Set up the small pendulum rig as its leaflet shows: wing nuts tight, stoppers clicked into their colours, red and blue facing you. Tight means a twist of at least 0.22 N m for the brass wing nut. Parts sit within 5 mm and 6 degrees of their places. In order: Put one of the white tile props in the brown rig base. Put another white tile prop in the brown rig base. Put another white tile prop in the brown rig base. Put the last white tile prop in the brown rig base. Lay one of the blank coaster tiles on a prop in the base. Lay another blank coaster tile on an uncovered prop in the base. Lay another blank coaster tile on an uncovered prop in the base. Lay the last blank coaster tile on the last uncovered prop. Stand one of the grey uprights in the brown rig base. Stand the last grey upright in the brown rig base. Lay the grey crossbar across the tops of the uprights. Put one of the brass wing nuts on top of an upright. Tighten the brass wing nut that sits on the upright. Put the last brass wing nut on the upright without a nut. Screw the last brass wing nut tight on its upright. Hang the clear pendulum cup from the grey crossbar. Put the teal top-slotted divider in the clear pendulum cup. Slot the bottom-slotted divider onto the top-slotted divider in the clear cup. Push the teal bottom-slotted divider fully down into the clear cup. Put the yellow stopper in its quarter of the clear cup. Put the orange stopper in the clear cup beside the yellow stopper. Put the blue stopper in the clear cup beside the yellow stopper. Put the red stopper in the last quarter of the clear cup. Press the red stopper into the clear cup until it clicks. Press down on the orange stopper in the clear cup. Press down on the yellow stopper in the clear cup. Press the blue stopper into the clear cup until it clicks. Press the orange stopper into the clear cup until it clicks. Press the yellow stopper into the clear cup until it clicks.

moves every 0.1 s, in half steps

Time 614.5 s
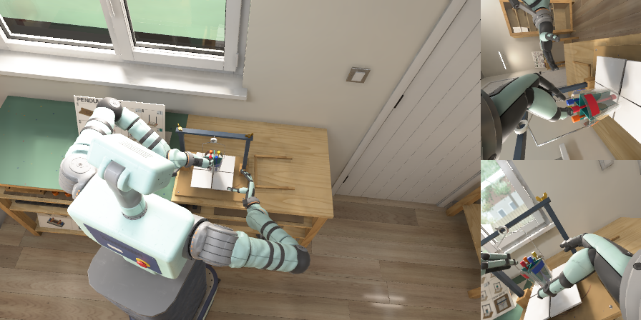C558 R514826431421519558559495581081t513489603i520589604m505590605e560780332 L483817448525566571405502531009t513476605i513445605m505463562e395747453

R450568560499520504500 L447464467508500501500
R446562562497522505500e422574550 L426472480
R441554565497524505500 L411486503
R451538552497520505500 L404498520e408476493
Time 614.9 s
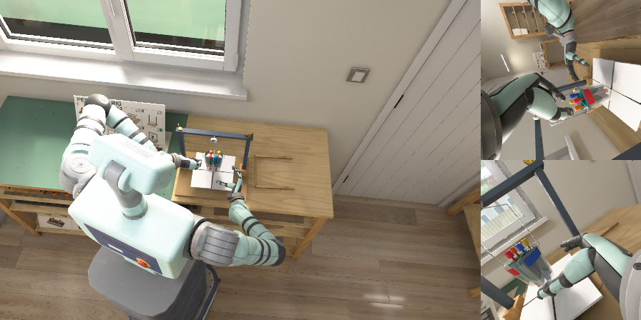C558 R503840445430516570570498571081t513489603i520589604m505590605e544797343 L469811444524564573405501531009t513476605i513445605m505463562e382744454

R475516524498512502500 L405504526e411478485
L409506527e406480477
L411508525e409480471
L411508525e412478464
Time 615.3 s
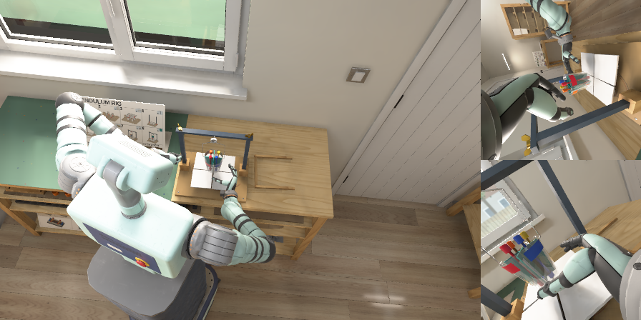C558 R500842448434516573574499567081t513489603i520589604m505590605e539800345 L448813450525564573405501531009t513476605i513445605m505463562e362739449

L410504523e413476458
L428502517e436478465
L465502507e473492484
R500498500 Le495498497
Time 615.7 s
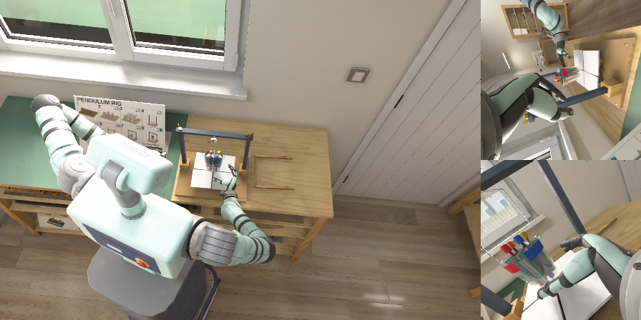C558 R500842448434516573574499567081t513489603i520589604m505590605e539800345 L433814454525564573405501531009t513476605i513445605m505463562e348735442

hold
R502496498
hold
hold
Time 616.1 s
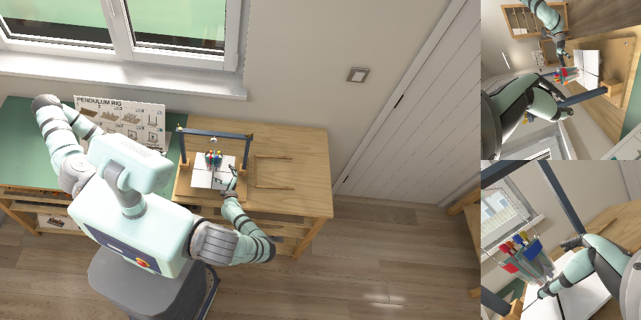C558 R500843448434516573574500567081t513489603i520589604m505590605e539800345 L434814454524564573405501531009t513476605i513445605m505463562e348735442

hold
hold
hold
hold
hold
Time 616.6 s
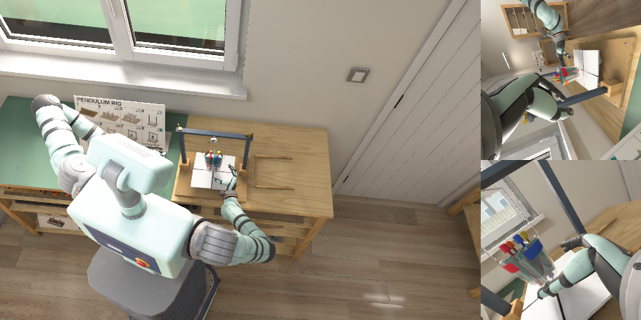C558 R500843448434516573574500567081t513489603i520589604m505590605e539800345 L434814454524564573405501531009t513476605i513445605m505463562e348735442

hold
hold
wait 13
R489498510
R477500520498502498500
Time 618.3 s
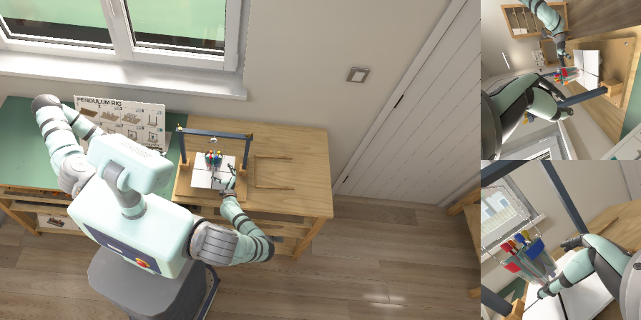C558 R498843450434516573574500567081t513489603i520589604m505590605e538800346 L434814454524564573405501531009t513476605i513445605m505463562e348735442

R475502522
R479502521
R481502521
R481502521
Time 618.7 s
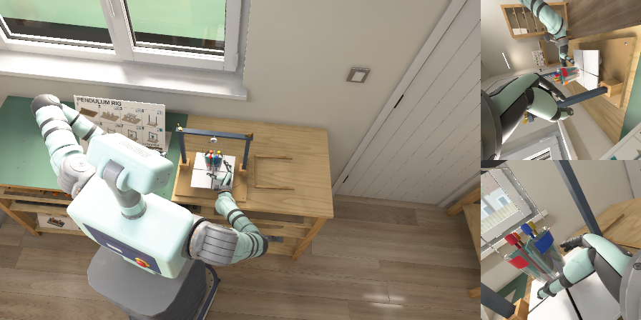C558 R493844455434517573574500567081t513489603i520589604m505590605e532802350 L433814454524564573405501531009t513476605i513445605m505463562e348735442

R481502521
R481502519
R490500512500500500500
R496498503
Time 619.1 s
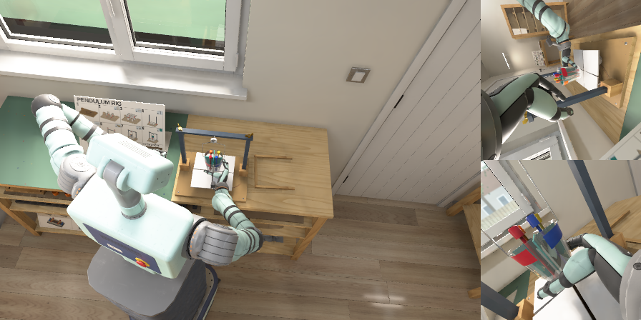C558 R490845459434517573574500567081t513489603i520589604m505590605e528802355 L433814454524564573405501531009t513476605i513445605m505463562e348735442

hold
hold
hold
Rt500510502i500492501m500494500
Ri500486501m500489500
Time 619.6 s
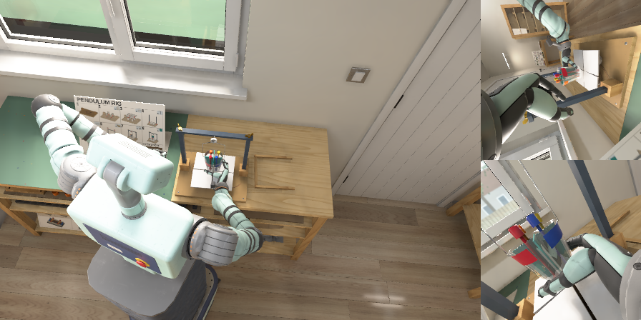C558 R490845459434517573574500567078t513494604i520584605m505586605e528802355 L433814454524564573405501531009t513476605i513445605m505463562e348735442

Rt500509501i500488501m500489500
Rt500505500i500495500m500495500
Rt500499500i500501500m500495500
Rt500504501i500498500m500499500
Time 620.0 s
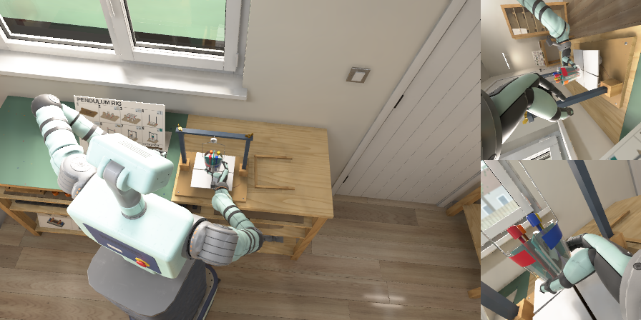C558 R490845459434517573574500567070t513496604i520579605m505578605e528802355 L433814454524564573405501531009t513476605i513445605m505463562e348735442

Rt500510502i499495501m500497500
Rt500516501i499492500m500495499
Rt501515501i499491501m500494500
hold
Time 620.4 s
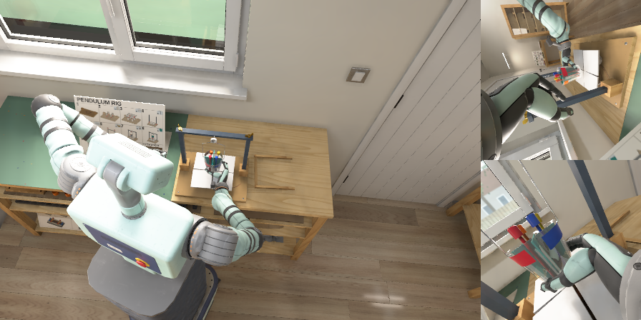C558 R490845459434517573574500567066t512499605i520578605m505577605e528802355 L433814454524564573405501531009t513476605i513445605m505463562e348735442

Rm500494500
hold
hold
hold
